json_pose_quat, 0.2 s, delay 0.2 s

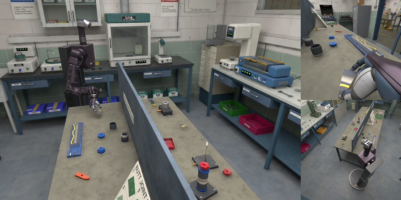R 386 -433 57, 64 -13 -76, -19 -98 0, 32, tips 12 9 105, 13 70 106, 5 37 54, -8 35 48, -18 34 44. Base. Camera 1191 -1798 812, -24 89 -40, 97 26 -1
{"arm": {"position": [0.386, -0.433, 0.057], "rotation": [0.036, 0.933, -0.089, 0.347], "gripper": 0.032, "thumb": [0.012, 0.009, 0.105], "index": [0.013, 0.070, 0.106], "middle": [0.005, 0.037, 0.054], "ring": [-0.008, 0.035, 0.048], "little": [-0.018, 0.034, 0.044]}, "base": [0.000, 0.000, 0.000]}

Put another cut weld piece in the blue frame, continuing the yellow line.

{"arm": {"position": [0.388, -0.371, 0.099], "rotation": [-0.013, 0.937, 0.037, 0.348], "gripper": 0.017, "thumb": [0.014, 0.030, 0.102], "index": [0.015, 0.050, 0.103], "middle": [0.005, 0.038, 0.053], "little": [-0.018, 0.034, 0.043]}}
